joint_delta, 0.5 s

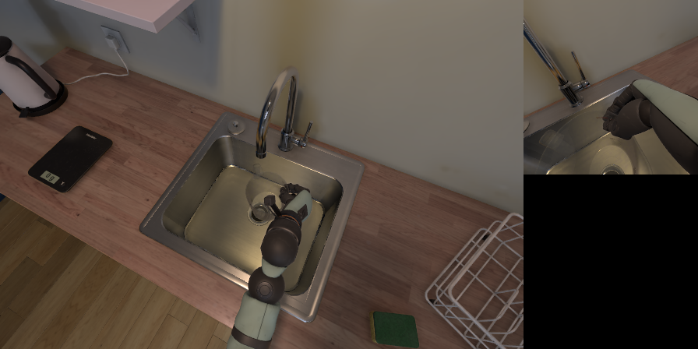R joints -7 4 106 3 -54 64, 565 101 962, 47 59 -65, 76 -65 -5, 0, tips 15 41 124, 21 52 126, 5 53 125, -11 50 122, -28 49 109. Torso joints 424. Base. Head 26 61. Camera 259 29 1612, 43 21 -88, 44 -90 0

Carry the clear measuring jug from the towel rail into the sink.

R480558331471577491500t505525489i499485493m500495498r500494497l500500500 B500500500
